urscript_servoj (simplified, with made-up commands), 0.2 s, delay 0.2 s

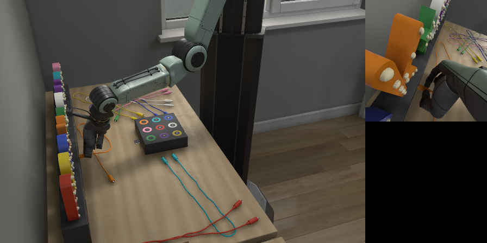R joints 39 19 66 -22 -80 121, 481 -408 46, 42 -7 -90, -81 -48 -34, 0, tips 22 42 128, 26 67 131, 8 55 75, -14 52 67. Torso joints 790. Base. Camera 1377 190 840, -81 -22 -53, -26 97 -1
servoj([0.6749, 0.3357, 1.1580, -0.3759, -1.3990, 2.1115])
rq_move(255)
set_thumb([0.022, 0.042, 0.128])
set_index([0.026, 0.067, 0.131])
set_middle([0.008, 0.055, 0.075])
set_ring([-0.014, 0.052, 0.067])
set_torso([0.790])
set_base([0.000, 0.000, 0.0000])

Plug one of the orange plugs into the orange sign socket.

servoj([0.6754, 0.3634, 1.1215, -0.3758, -1.3888, 2.1130])
set_thumb([0.026, 0.061, 0.118])
set_index([0.028, 0.050, 0.121])
set_middle([0.008, 0.055, 0.076])
set_base([0.000, 0.000, -0.0001])
